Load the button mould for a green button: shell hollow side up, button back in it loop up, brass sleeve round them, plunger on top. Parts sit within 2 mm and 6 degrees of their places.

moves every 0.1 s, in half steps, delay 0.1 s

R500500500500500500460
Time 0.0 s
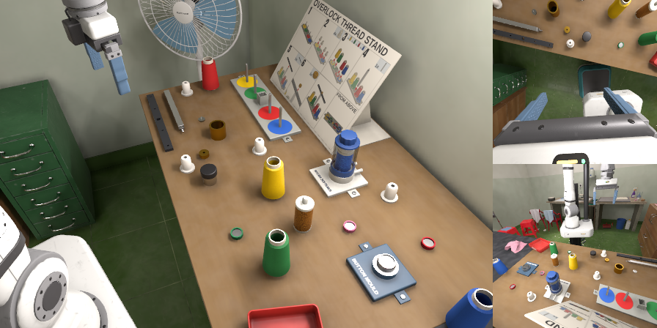C543 R433594408501600500562499422110e415520318

R507506496500500500460
R520516489500500500460
R537530479500500500460
R553544471500500500460
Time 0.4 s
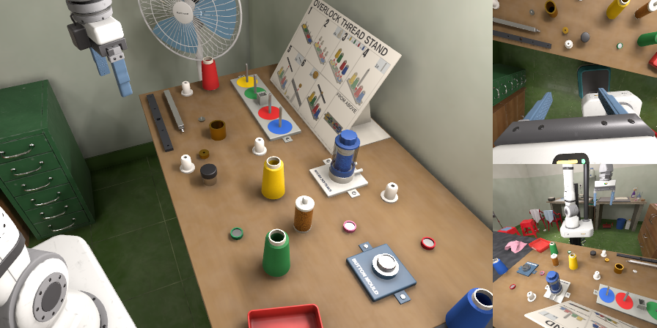C543 R436596407501600500562499422085e415520318

R563554465500500500461
R568560462
R571562461
R571562461
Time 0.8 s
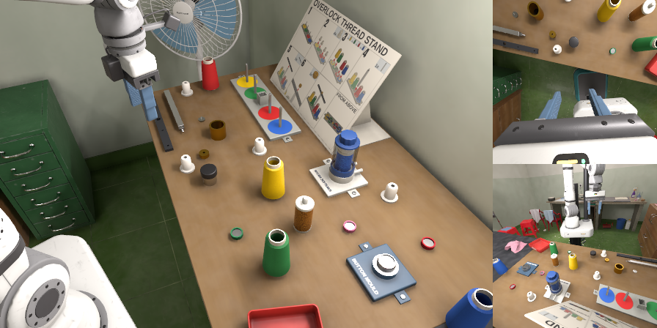C543 R449608399500600500562500422049e415520318

R569562460
R568564462
R568566462
R568566462
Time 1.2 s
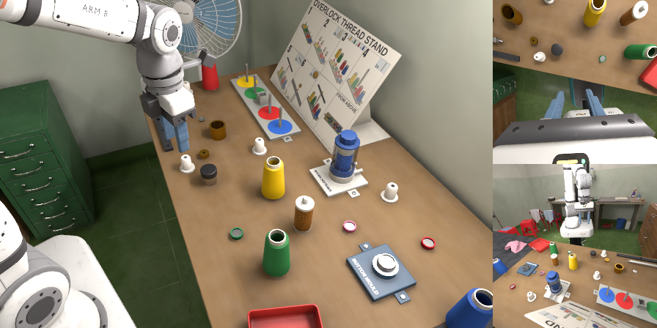C543 R464622390500600500562500422042e418520321

R566568464
R565570466
R563572465501502498500
R561574467
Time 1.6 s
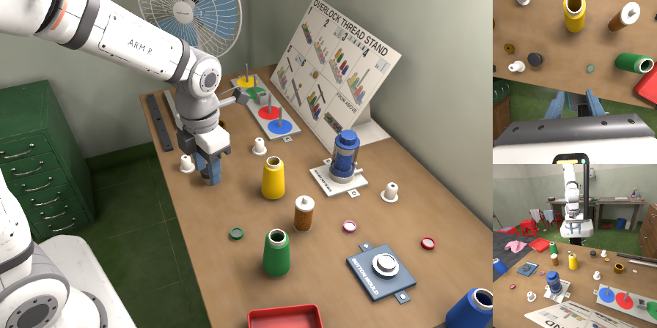C543 R478638382500600500562500422042e427521328

R554576469500500500500
R544574475
R531564484
R517548492
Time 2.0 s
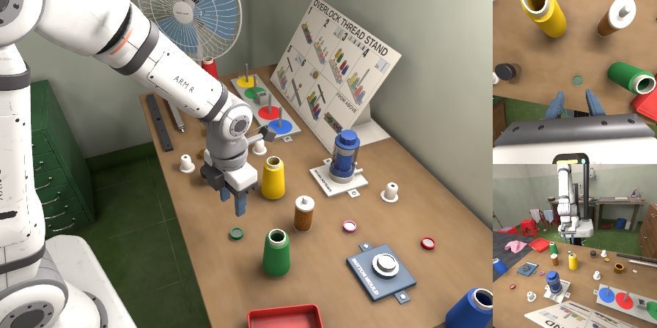C543 R489654376499600500562500422042e440525336

R507528496
R501510498
R498502499
hold
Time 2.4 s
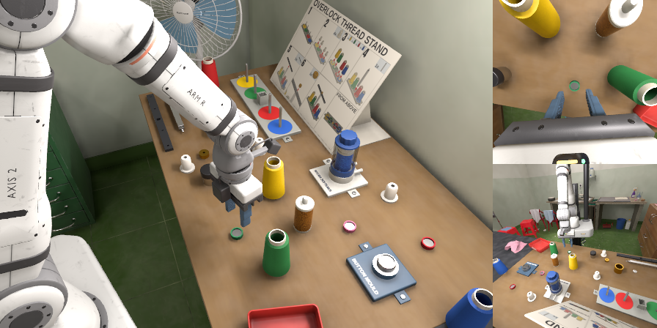C543 R490659375500600500562500422042e445527339

hold
R498506499
R497518497
R495532497
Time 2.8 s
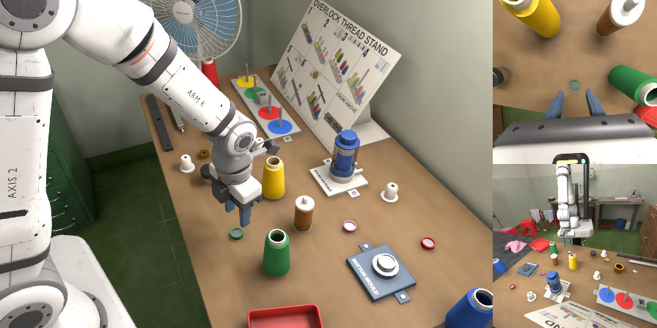C543 R490660375500600500562500422042e445528339

R497542497
R496546499
R498544499
R500534500
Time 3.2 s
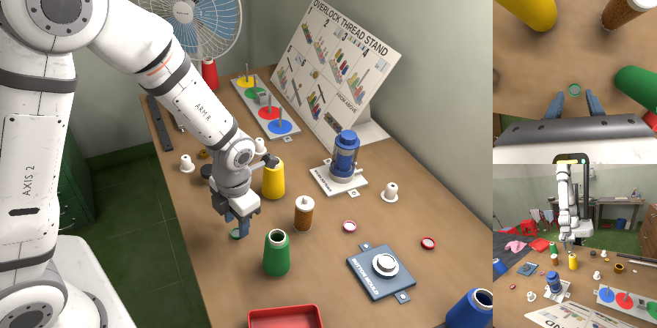C543 R489669374500600500562500422042e450531344

R501524498
R501514498
hold
hold
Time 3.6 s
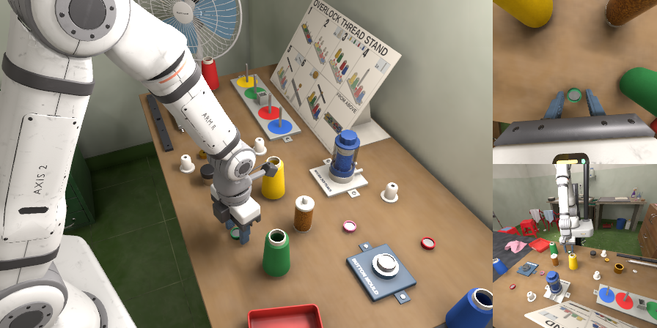C543 R489674374500600500562500422042e454534347

R498498499500500500482
hold
hold
hold
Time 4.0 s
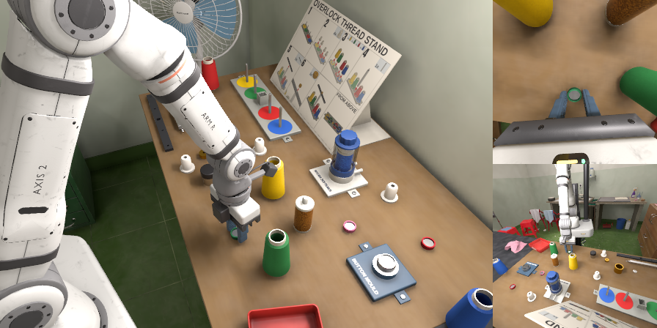C543 R489674374500600500562500422028e454533347

hold
R500486500
R500466500
R500440500
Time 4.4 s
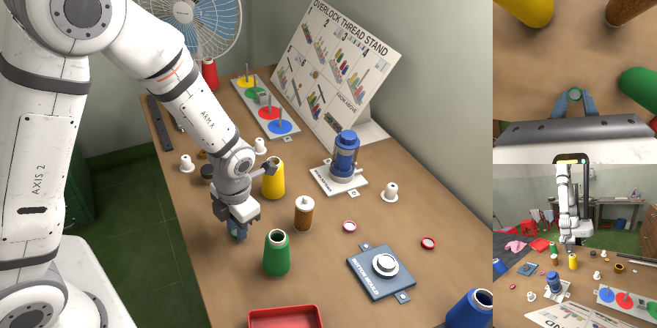C543 R489672374500600500562500422028e454533346

R500414500
R500398500
R502392501
R502390501
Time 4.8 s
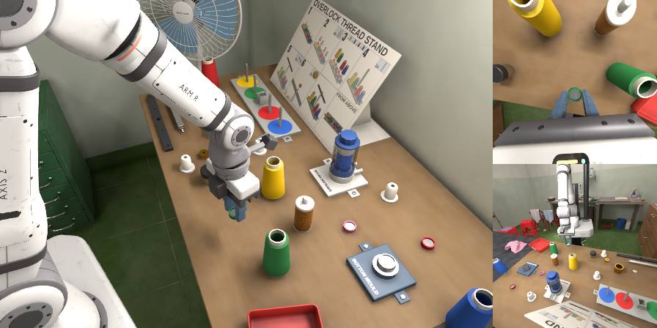C543 R489653374500600500562500422028e442526337

R502388499
R504388499
R506390500
R509390498
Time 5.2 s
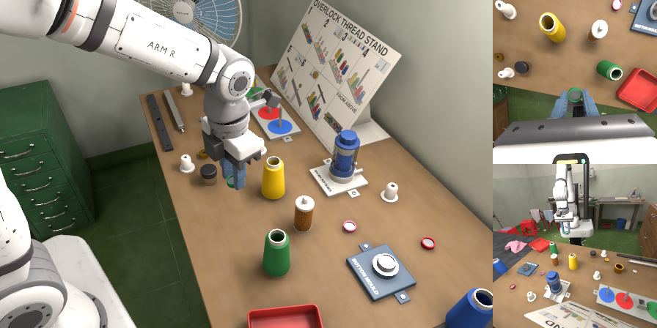C543 R490628374500600500562500422028e429521326

R511390497
R522396494
R536404489
R561432481
